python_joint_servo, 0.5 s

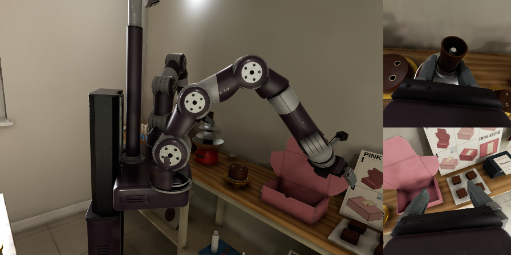R joints 15 20 25 93 103 28 53, 615 -232 244, 76 26 -60, 33 -94 0, 94. L joints 60 4 32 113 -61 -38 -148, 391 520 260, 80 31 -52, 36 -93 0, 51. Torso joints 740. Base. Camera -36 -832 543, 22 95 -23, 98 -21 7
right.servo_j([0.261, 0.355, 0.441, 1.624, 1.803, 0.482, 0.925])
right.gripper.move(0.094)
left.servo_j([1.049, 0.069, 0.562, 1.967, -1.060, -0.669, -2.584])
left.gripper.move(0.051)
torso.move(0.740)
base.move(0.000, 0.000, 0.000)

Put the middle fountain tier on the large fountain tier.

right.servo_j([0.261, 0.356, 0.440, 1.624, 1.803, 0.481, 0.926])
left.servo_j([1.045, 0.074, 0.573, 1.963, -1.046, -0.666, -2.601])
left.gripper.move(0.086)
